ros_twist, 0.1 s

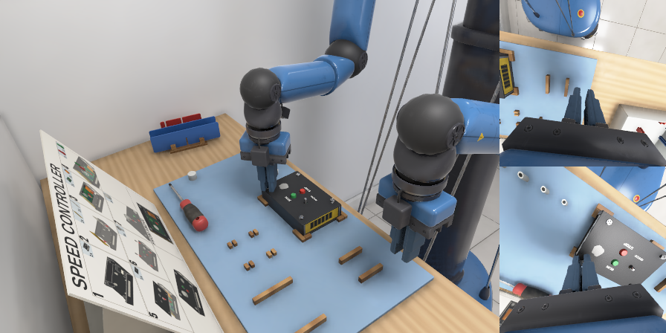R 445 -100 60, 0 0 -100, -65 76 0, 7. L 391 213 96, 0 0 -100, 1 100 0, 12. Camera 774 460 566, -37 -73 -57, -85 52 -10

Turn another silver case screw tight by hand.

right_twist: {linear: {x: -0.003, y: 0.000, z: -0.001}, angular: {x: 0.00, y: 0.02, z: -2.07}}
right_gripper: {position: 0.005}
left_twist: {linear: {x: 0.000, y: 0.000, z: 0.000}, angular: {x: 0.00, y: 0.00, z: 0.00}}
left_gripper: {position: 0.012}
